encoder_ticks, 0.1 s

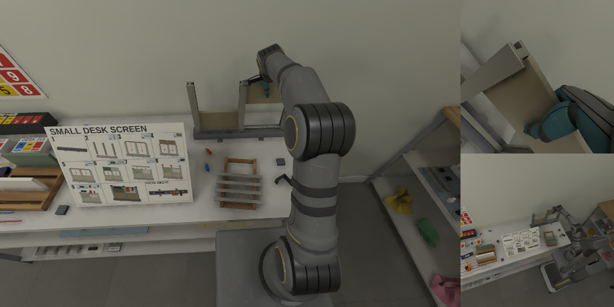R joints -1 29 1 75 -22 41 13, 630 -24 230, -2 -23 -97, 100 -6 0, 8, tips 13 28 105, 18 48 106, 4 49 105. Torso joints 581. Base. Camera 13 154 694, 59 -4 -81, -6 -100 0
2040,2383,2061,2906,1800,2509,2193,8,13,28,105,18,48,106,4,49,105,581,0,0,2048

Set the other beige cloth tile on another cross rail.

2024,2412,2037,2967,1774,2423,2239,0,15,37,102,18,40,103,4,47,104,581,0,0,2048
